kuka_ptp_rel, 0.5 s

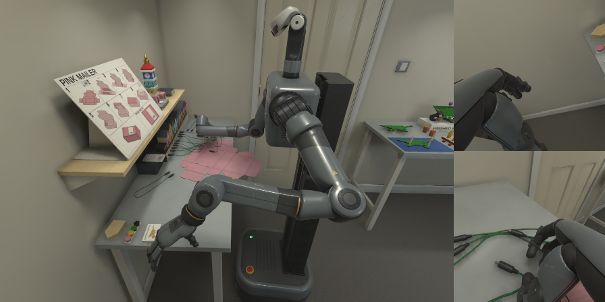R joints 12 11 4 74 -30 -97 147, 492 -490 29, 33 -33 -88, -78 -63 -5, 12, tips 17 27 107, 26 66 109, 6 44 75, -13 40 66. L joints -36 50 23 127 35 -65 37, 385 525 174, 0 0 -100, -88 -47 0, 96, tips 17 13 122, 29 -106 123, 6 -107 125, -18 -107 121. Torso joints 735. Base. Camera 186 903 743, 11 -85 -51, -99 -12 0

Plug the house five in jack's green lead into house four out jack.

R: PTP_REL {A1 4.70, A2 1.58, A3 0.80, A4 -10.66, A5 1.42, A6 4.44, A7 3.30}
R: GRIP(11.7)
L: PTP_REL {A1 -0.09, A2 -0.05, A3 0.08, A4 0.03, A5 0.04, A6 0.05, A7 -0.07}
